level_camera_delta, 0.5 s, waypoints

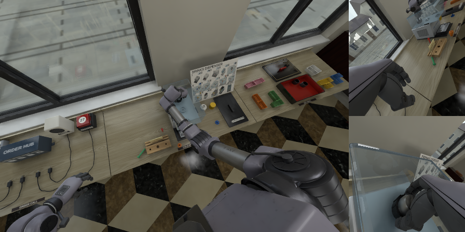R 33 753 471, -3 100 0, 58 1 81, 50, tips 16 8 124, 23 73 125, 5 73 125, -12 43 56, -28 40 51. L -451 693 -90, 0 100 0, -18 0 -98, 31, tips 15 -24 124, 22 -69 126, 5 -69 125, -13 -70 122, -33 -70 110. Base. Camera 942, 0 92 39, 100 0 0

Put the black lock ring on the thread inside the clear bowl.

R504499498500589498485t501527497i499490498m500491497r500499500l500500500 L501500500500500500499t500500500i500501500r500500500l500500500 B500500500
